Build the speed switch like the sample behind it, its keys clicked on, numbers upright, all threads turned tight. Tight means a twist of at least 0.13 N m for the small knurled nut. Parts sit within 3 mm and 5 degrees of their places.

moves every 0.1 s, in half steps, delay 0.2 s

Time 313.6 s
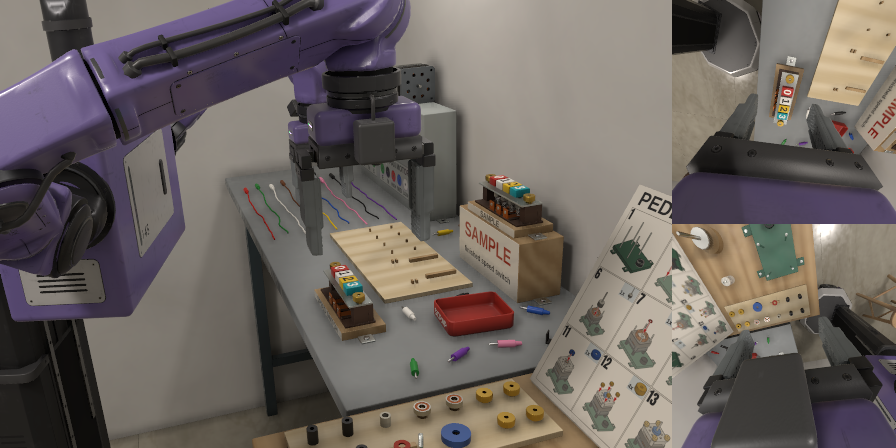C520 R503559401500600500402500478094e428527372 L488587522500600500596500529070e455524598

hold
hold
hold
hold
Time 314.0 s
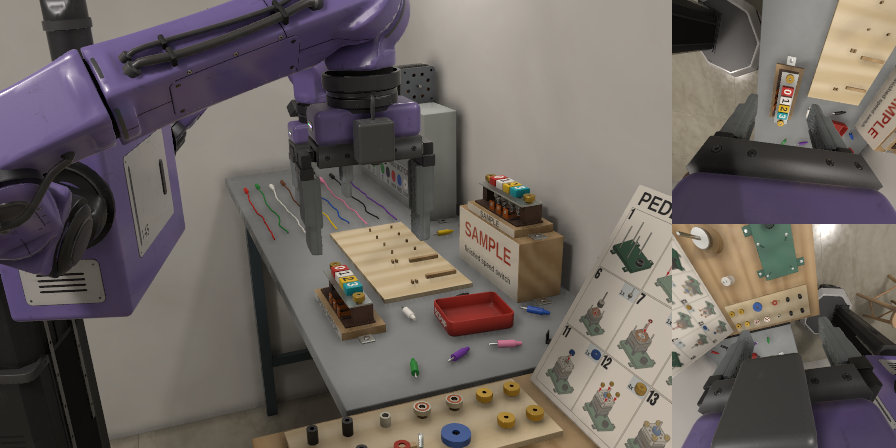C520 R503559401500600500402500478094e428527372 L488587522500600500596500529070e455524599

hold
hold
hold
hold
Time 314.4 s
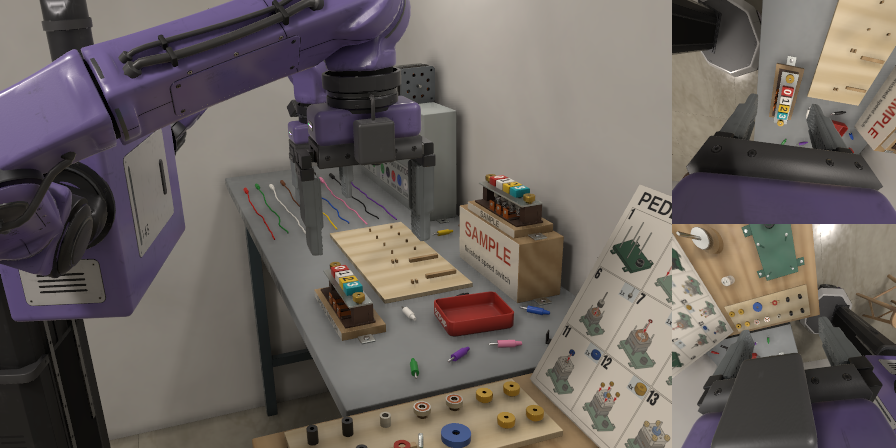C520 R503559401500600500402500478094e428527372 L488587521500600500596500529070e455524599

done
